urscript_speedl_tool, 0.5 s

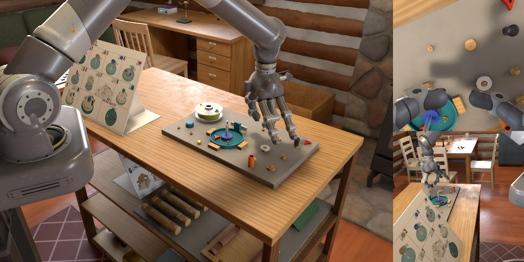R 193 536 938, 0 100 0, 40 0 -92, 27, tips 0 -26 158, 30 124 157, 0 24 161, -30 125 157. Base. Camera 629, -1 51 86, 100 2 0

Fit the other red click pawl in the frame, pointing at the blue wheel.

speedl(in_tool([0.195, 0.107, 0.042, -0.01, 0.11, 0.33]), a=5)
rq_move(210)
set_thumb([0.000, 0.000, 0.000])
set_index([0.000, 0.000, 0.000])
set_middle([0.000, 0.000, 0.000])
set_ring([0.000, 0.000, 0.000])
set_base([0.000, 0.000, 0.000])
